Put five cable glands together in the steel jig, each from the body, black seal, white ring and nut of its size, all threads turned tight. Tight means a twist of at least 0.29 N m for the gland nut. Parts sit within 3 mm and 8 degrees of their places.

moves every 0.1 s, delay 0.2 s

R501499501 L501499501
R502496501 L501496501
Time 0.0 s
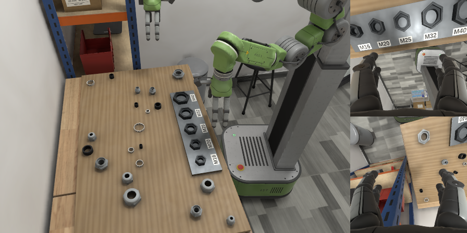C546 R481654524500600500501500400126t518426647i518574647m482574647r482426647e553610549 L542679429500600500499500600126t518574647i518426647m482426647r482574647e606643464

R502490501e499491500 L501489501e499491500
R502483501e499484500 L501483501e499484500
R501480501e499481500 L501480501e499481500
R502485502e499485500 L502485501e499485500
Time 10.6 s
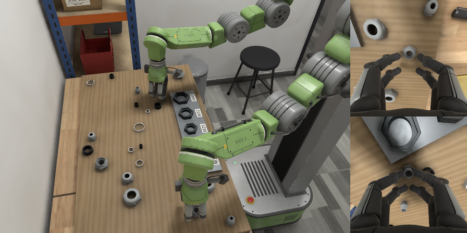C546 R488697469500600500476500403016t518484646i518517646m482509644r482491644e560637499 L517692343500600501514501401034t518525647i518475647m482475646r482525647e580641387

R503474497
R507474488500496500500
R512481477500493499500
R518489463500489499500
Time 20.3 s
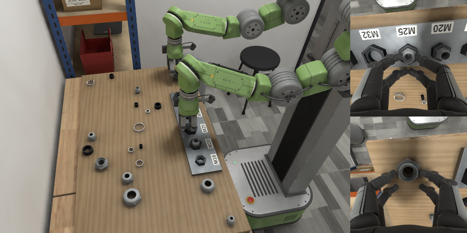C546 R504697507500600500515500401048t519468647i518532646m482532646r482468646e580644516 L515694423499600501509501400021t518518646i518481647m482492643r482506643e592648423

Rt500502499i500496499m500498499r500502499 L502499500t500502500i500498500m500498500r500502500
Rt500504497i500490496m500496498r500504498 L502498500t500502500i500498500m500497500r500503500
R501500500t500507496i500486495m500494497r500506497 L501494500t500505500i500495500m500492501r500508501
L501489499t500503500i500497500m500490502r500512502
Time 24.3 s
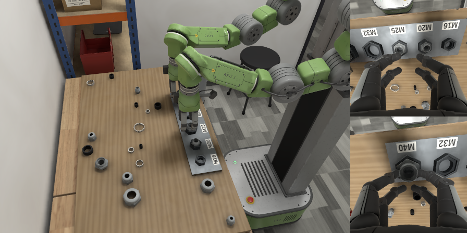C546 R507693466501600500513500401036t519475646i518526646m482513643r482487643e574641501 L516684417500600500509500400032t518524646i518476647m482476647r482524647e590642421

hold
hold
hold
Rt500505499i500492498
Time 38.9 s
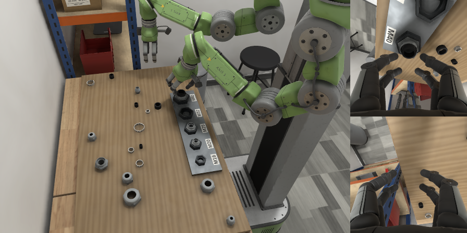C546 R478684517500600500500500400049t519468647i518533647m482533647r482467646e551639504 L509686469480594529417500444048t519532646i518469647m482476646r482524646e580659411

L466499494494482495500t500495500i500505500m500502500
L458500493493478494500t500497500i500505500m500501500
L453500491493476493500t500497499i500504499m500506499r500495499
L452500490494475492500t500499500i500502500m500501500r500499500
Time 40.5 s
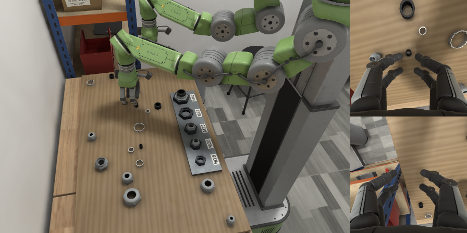C546 R478684517500600500500500400049t519468647i518533647m482533647r482467646e552639504 L461695458500600500489500401024t519520646i518480646m482480646r482520647e533633428

hold
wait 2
L502501499
L502503499
L501506499
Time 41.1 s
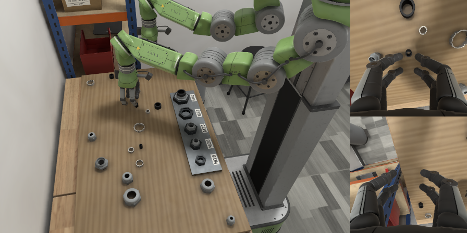C546 R478684517500600500500500400049t519468647i518533647m482533647r482467646e552639504 L461696458500600500489500401024t519520646i518480646m482480646r482520647e533633428

L501508499
L501507499
L502504499t500498500i500502500m500502500r500497500
L501502500t500492500i500508500m500508500r500495500
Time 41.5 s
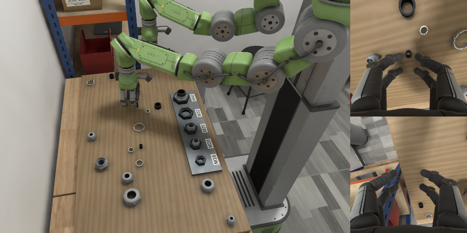C546 R478684517500600500500500400049t519468647i518533647m482533647r482467646e552639504 L461698458500600500489500401024t519520646i518480646m482480646r482520647e533634428

Li500505500m500509500r500495500
L501500499t500495500i500505500m500505500r500494500
Lt499500500i500501500m500504500r500494500
Lt500499499i500502499m500501499r500498499
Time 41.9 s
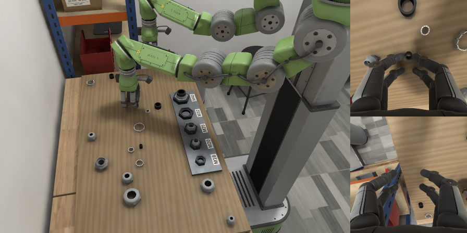C546 R478684517500600500500500400049t519468647i518533647m482533647r482467646e552639504 L461700458500600500489500401014t519514647i518484647m482486647r482517647e533634428

Lt500495498i500507497m500506498r500495497
Lt500491497i500512496m500510496r500491496
Lt500490496i500513495m500511495r500490495
L502495499
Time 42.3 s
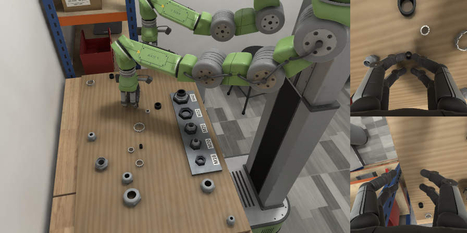C546 R478684517500600500500500400049t519468647i518533647m482533647r482467646e552639504 L461700458500600500489500401012t519514646i518485646m482489646r482512646e533634428

L502490499i500512495m500507497r500494497
R501499497 L501480500t500492497r500494498
R501500494 L502473499500499499500
R499500484500498500500 L506474494500498499500
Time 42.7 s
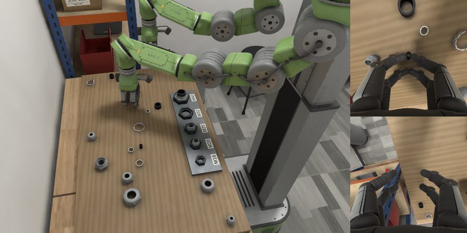C546 R478684517500600500500500400049t519468647i518533647m482533647r482467646e552639504 L461699458500600500489500401008t518511646i518487646m482495643r482507643e533634428

R498501472500496500500 L513481488500496500500
R495501457500494500500 L523489478500493500500
R494502446500493501500 L533495468500489500500
R494503439500493501500 L542498458500487499500
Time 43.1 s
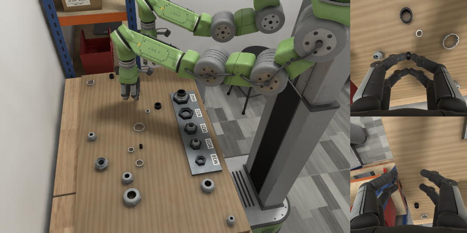C546 R477684511500600500503500400049t519468647i518533647m482533647r482467646e552640502 L463689456500600500492500400007t518511646i518488646m482495644r482507644e535632427

R494503436500492500500 L547498453500485499500
R493503436499492500500 L549498452500484499500
R493503437499492500500 L549498453500484499500
R492504436499492501500e483498479 L550498452500484499500
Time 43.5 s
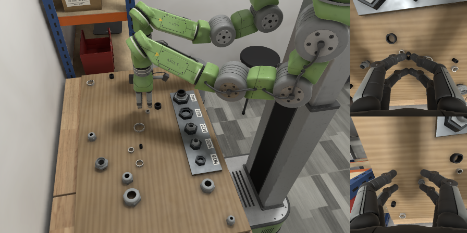C546 R474686487500600501513501401049t519468647i518533647m482533647r482467646e549641497 L479687441499600500510500400007t518511646i518488646m482495644r482507644e552640417

R492504436499492501500 L550498452499483499500
R493503436499492501500e489498486 L550499453499483498500e548507483
R493503437499492500500 L548500455500484498500
R492504439499492500500 L542499460500487499500
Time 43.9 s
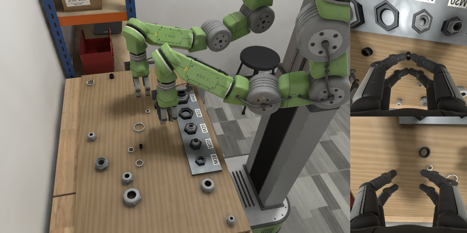C546 R471687464500600501523501403049t519468647i518533647m482533647r482467646e542641488 L497686424498600501529501404007t518511646i518488646m482495644r482507644e574642407

R492504444499492501500 L533499468499489499500
R495509455499494501500 L522502480499493498500
R496512467499496501500 L513504490499496499500
R497516482499497500500 L506505497
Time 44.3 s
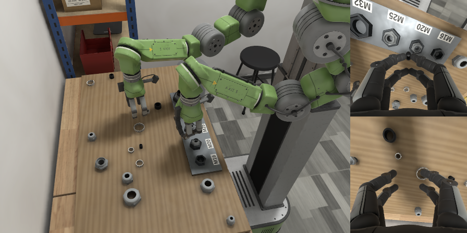C546 R468690436500600501535501407049t519468647i518533647m482533647r482467646e533638475 L516685405499600501550501413007t518511646i518488646m482495644r482507644e591644403

R499516492 L503505499
R500511499 L501503500500500499500
R500505501
hold
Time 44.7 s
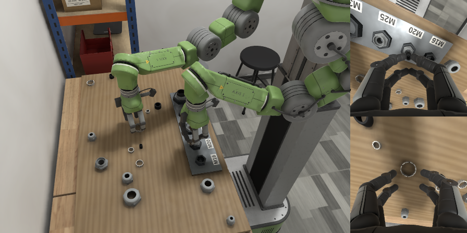C546 R467696426501600501540501408049t519468647i518533647m482533647r482467646e530638470 L520687402499600500553500415007t518511646i518488646m482495644r482507644e595645403

R501501501
hold
hold
hold
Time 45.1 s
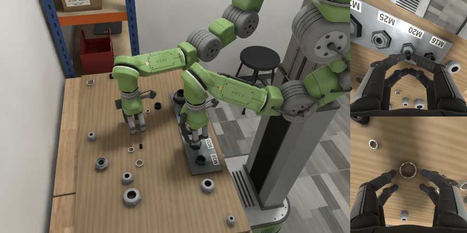C546 R467697426500600500540500408049t519468647i518533647m482533647r482467646e530639470 L520687402500600500553500415007t518511646i518488646m482495644r482507644e594644403

Li499512496
Li499512496
L501500502i499512496
Li499512495
L501499502i499511495
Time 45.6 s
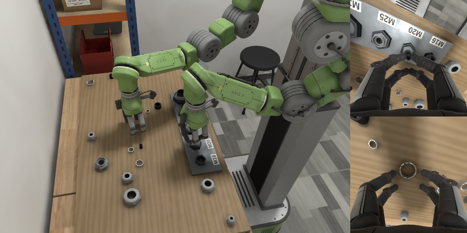C546 R467697426500600500540500408049t519468647i518533647m482533647r482467646e530639470 L520687402500600500553500415007t518511646i518488646m482495644r482507644e594644403

Li499511495
Li499511495
Li498511496
L500501500i498511496
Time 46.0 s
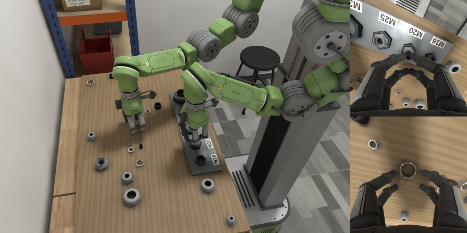C546 R467697426500600500540500408049t519468647i518533647m482533647r482467646e530639470 L520687403500600500553500415007t518511646i518488646m482495644r482507644e594644403

L500502501i498511496
L500503501500502500500i498511495
L500503501500506500500i498511495
L500503502500512501500i498511495
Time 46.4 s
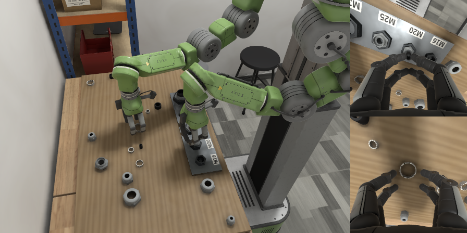C546 R467697426500600500540500408049t519468647i518533647m482533647r482467646e530639470 L520688403500600500553500415007t518511646i518488646m482495644r482507644e594645403

L500503503500517501500i498511496
R501499501 L500502504500519500500i498511496
L500502504500519500500i498511496
L500502504500520500500i498511495
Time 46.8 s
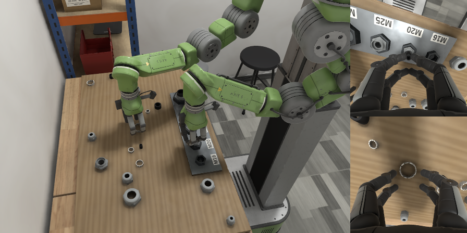C546 R467697426500600500540500408049t519468647i518533647m482533647r482467646e530639470 L519689403500600500539501408007t518511646i518488646m482495644r482507644e594647403

L500503504500520500500i498511495
R501501501 L501503504500519500500i498511495
R500503501 L501503504500519500500i498511496
R500506501 L501502504500520500500i498511496
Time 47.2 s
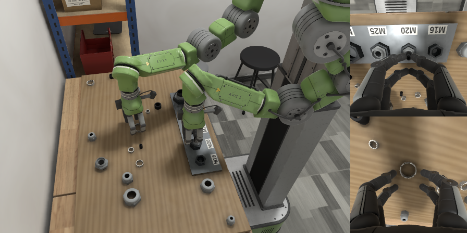C546 R467697426500600500540500408049t519468647i518533647m482533647r482467646e530639470 L519690405500600500512500401007t518511646i518488646m482495644r482507644e593648403

R500508501 L501503504500520500500i498511496
R501507501 L501503503500519500500i498510496
R501505501 L502503503500517500500i498510496
L502503503500514500500i498510496
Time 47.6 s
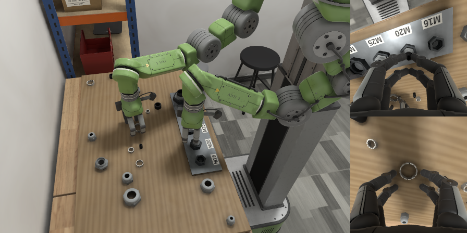C546 R467700426500600500540500408049t519468647i518533647m482533647r482467646e530640470 L519691406500600500483500401007t518511646i518488645m482495644r482507644e593650403

L502503502500510500500i498510497
Li498510497
Li498510497
L502503501500500500500t500492497i498510497
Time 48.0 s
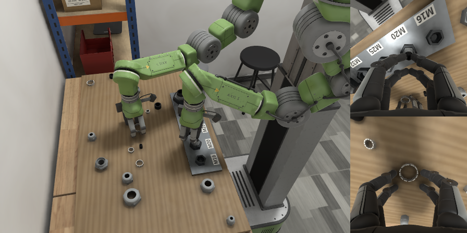C546 R467701426500600500540500408049t519468647i518533647m482533647r482467646e530641470 L519692407501600500463500407006t519511646i518489645m482495644r482507644e592651403

Li498510497
Li498509497
L501503500500496500500i498509497
L501503499500492500500i498509497
L501503498500488500500i498509497
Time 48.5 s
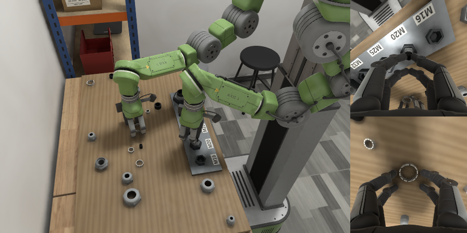C546 R467701426500600500540500408049t519468647i518533647m482533647r482467646e530641470 L519692407501600500462501408006t519511646i518489645m482495644r482507644e592651403

L501503498500484500500i498509497
L501503498500482501500t500491496i498509497
L500502498500482501500i498509497
L501502498500482500500i498508497
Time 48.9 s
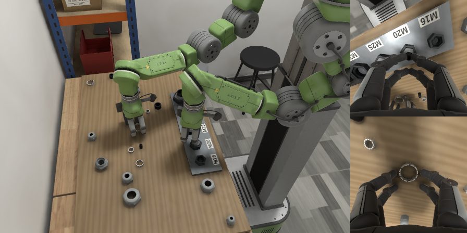C546 R467701426500600500540500408049t519468647i518533647m482533647r482467646e530641470 L519692406501600501479501402006t518511646i518489645m482495644r482507644e592650403

L501503498500482500500i497509497
L501503498500485500500i497509497
L501502499500489500500i497509498
L501502499499493500500i497509498
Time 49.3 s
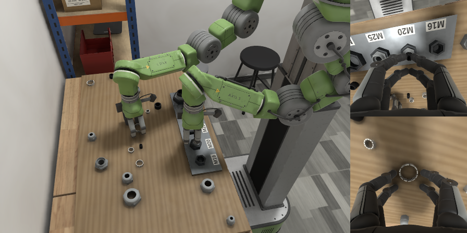C546 R467701426500600500540500408049t519468647i518533647m482533647r482467646e530641470 L519692405500600501503501400006t518511646i518489644m482495644r482507644e593649403

Li497509497
Li497509497
L501503500500499501500i497509497
Li497509497
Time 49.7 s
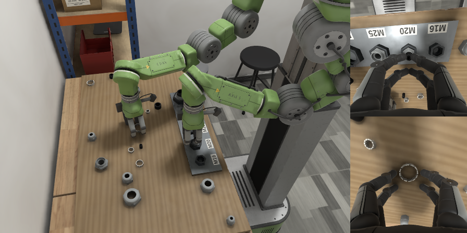C546 R467701426500600500540500408049t519468647i518533647m482533647r482467646e530641470 L519692405501600500510500401006t518511646i518488645m482495644r482507644e593648403

Li497509498
Rt499503500i500497500m500497500r500503500 Lt500494497i498507498m500505498r500495498
R500500500t499508500i500492500m500492500r500508500 L501502500t500498499i499502499m500502499r500498499
R500501500500500501500t500512500i500488500m500488500r500512500 Lt500501500i500499500m500499500r500501500
Rt500510500i500488500m500489500r500511500 L501501500t500501500m500499500
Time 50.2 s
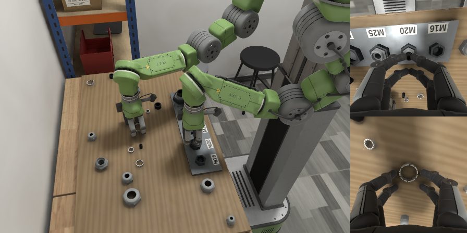C546 R467701426500600500540500408049t519468647i518533647m482532647r482468647e530641470 L519692405500600501510501401006t518511646i518488645m482495644r482507644e593648403

R501500500t500502499i500496499m500496499r500503499 Lt500502500i500498501m500498500r500502500
Rt500504498i500492497m500496498r500504498 L501500501t500502500i500498500m500498500r500503500
Rr500502498 L501499501t500505500i500495500m500493500r500506500
Rt500510498i500489498m500494499r500506499 Lt500505501i500493501m500491502r500507502
